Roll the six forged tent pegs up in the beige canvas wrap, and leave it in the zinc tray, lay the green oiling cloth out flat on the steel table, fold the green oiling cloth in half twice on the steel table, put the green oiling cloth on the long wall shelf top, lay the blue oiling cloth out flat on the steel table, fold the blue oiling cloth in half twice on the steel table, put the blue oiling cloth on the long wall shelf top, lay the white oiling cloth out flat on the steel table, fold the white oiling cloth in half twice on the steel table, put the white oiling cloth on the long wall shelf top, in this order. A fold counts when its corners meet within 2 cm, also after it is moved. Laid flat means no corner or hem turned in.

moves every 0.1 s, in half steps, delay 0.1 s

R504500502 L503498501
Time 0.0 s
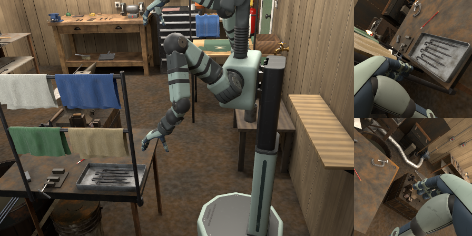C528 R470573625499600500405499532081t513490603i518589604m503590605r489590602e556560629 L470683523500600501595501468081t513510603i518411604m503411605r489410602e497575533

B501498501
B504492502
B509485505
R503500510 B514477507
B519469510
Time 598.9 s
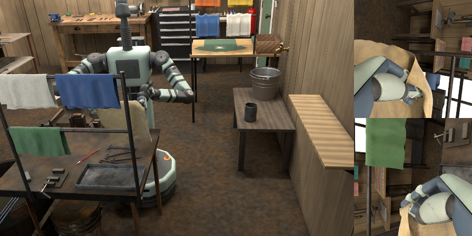C528 R390665593542472414450572452000t511543601i519542604m503544604r489541602e317669669 L440665593452462421463427557000t512463605i519457606m503461605r489462602e507694678

hold
hold
hold
hold
hold
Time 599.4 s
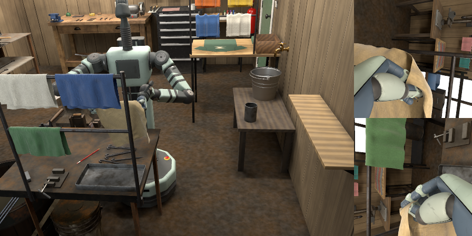C528 R390665593542472414450572452000t511543601i519542604m503544604r489541602e317669669 L440665593452462421463427557000t512463605i519457606m503461605r489462602e507694678

hold
hold
hold
hold
hold
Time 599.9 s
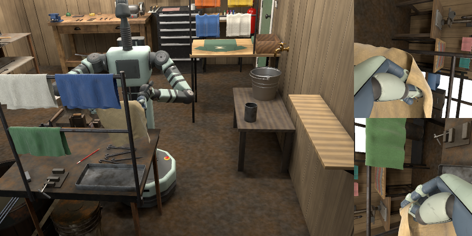C528 R390665593542472414450572452000t511543601i519542604m503544604r489541602e317669669 L440665593452462421463427557000t512463605i519457606m503461605r489462602e507694678

hold
hold
hold
hold
hold
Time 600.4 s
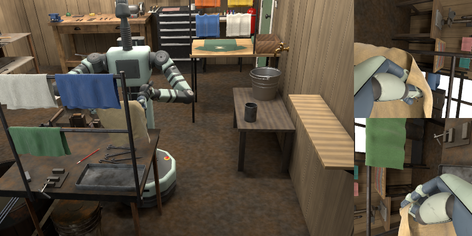C528 R390665593542472414450572452000t511543601i519542604m503544604r489541602e317669669 L440665593452462421463427557000t512463605i519457606m503461605r489462602e507694678

hold
hold
B501498501
B507491504
B516480509
B525468514
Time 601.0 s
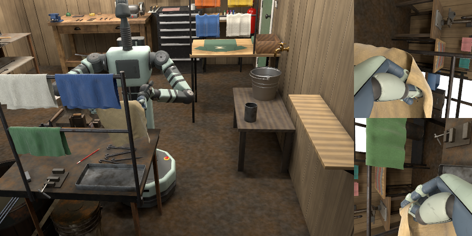C528 R390665593542472414450572452000t511543601i519542604m503544604r489541602e316669668 L440665593453461421463427558000t512463605i519457606m503461605r489462602e506694677

L490502494502500499500 B531459517
B534455519
B533457519
B528464516
B520474512
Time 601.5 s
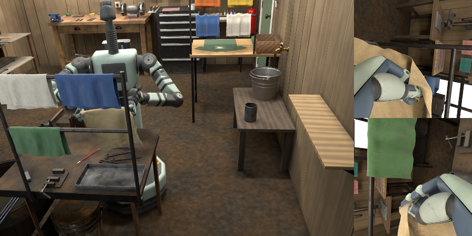C528 R377666574547472417453572449000t511543601i519542604m503544604r489541602e300669646 L427665577458462418459427554000t512463605i519457606m503461605r489462602e489694667

B510487506
hold
hold
L503498505
hold
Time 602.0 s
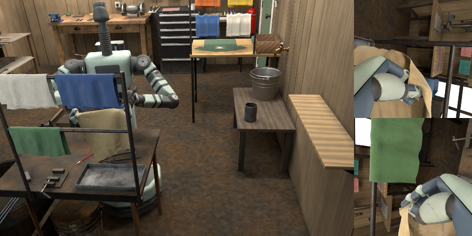C528 R375664569550472418454572448000t511543601i519542604m503544604r489541602e295669638 L425665573460462417458427554000t512463605i519457606m503461605r489462602e484694664

hold
hold
hold
hold
R500498504
